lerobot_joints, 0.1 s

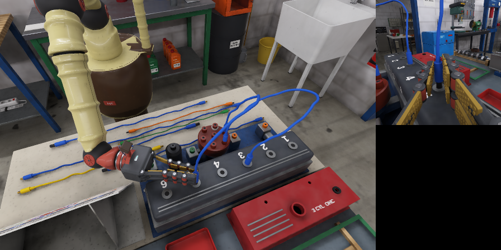R joints -15 36 51 57 113 75 32, 704 434 170, 21 98 0, 98 -21 1, 15. Torso joints 255. Base. Camera 949 444 659, -65 -3 -76, -2 100 -2
{"j1.pos": -14.7, "j2.pos": 36.0, "j3.pos": 51.3, "j4.pos": 57.3, "j5.pos": 112.7, "j6.pos": 75.1, "j7.pos": 31.7, "grip.pos": 11, "t1.pos": 255.0, "forward.pos": 0.0, "left.pos": 0.0, "turn_left.pos": 0.0}

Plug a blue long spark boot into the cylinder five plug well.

{"j1.pos": -14.6, "j2.pos": 36.4, "j3.pos": 51.3, "j4.pos": 57.0, "j5.pos": 112.6, "j6.pos": 75.2, "j7.pos": 31.6, "grip.pos": 0, "t1.pos": 255.0, "forward.pos": 0.2, "left.pos": 0.0, "turn_left.pos": 0.0}
